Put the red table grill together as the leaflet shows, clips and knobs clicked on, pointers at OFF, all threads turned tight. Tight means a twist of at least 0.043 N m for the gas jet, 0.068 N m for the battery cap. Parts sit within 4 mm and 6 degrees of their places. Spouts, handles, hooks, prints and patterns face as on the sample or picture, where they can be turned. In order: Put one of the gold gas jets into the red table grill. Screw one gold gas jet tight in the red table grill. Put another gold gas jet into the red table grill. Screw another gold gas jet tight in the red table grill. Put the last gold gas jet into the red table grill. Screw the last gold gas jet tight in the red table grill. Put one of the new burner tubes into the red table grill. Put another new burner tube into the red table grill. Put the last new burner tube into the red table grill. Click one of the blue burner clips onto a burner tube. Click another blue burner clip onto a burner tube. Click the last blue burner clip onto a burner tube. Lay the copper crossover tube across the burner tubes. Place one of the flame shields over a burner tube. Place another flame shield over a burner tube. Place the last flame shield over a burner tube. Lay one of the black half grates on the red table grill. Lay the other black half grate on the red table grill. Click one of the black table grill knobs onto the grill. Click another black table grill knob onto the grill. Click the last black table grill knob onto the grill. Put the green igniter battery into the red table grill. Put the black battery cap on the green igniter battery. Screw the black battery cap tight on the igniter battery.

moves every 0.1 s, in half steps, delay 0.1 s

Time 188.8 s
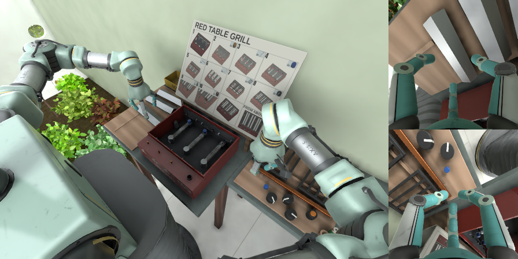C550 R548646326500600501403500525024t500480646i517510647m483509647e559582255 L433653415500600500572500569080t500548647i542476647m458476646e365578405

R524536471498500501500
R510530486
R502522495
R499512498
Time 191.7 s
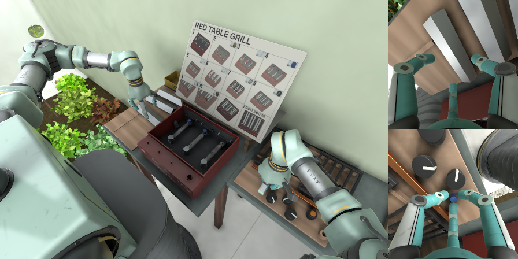C550 R552664321500600500403500525017t500484646i514508647m486508647e558591252 L433653415500600500572500569080t500548647i542476647m458476646e365578405

Rt500505500i495497499m505497499
Rt500504500i495497499m505497499
Rt500501500i498499499m502499499
Rt500503498i494497497m506497497
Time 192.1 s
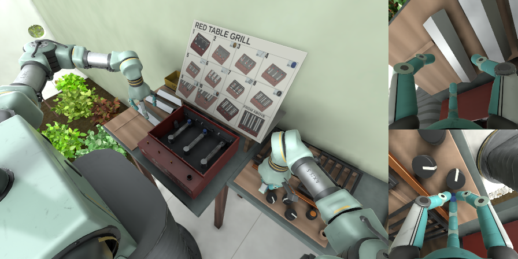C550 R552664321500600500403500525011t500486647i512507647m488507647e558591252 L433653415500600500572500569080t500548647i542476647m458476646e365578405

Rt500506496i491495494m509495494
Ri491495495m509495495
hold
Ri492496496m508496496
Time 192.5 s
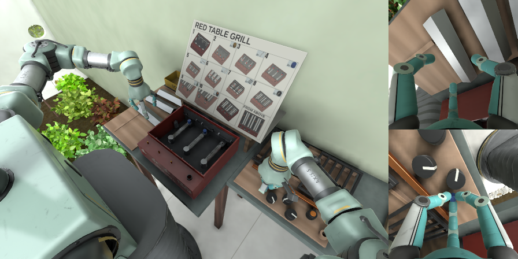C550 R552664321500600500403500525010t500487646i511506646m489506646e558591252 L433653415500600500572500569080t500548647i542476647m458476646e366578405

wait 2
R499496498
R499492498
R499486498
R499478498
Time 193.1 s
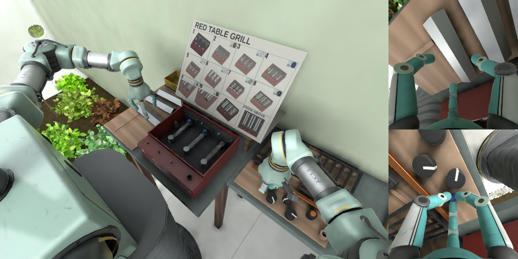C550 R552663321500600500403500525010t500487646i511506646m489506646e558591252 L433653415500600500572500569080t500548647i542476647m458476646e365578405

R499468498
R497460499
R494450502
R489440510502500499500
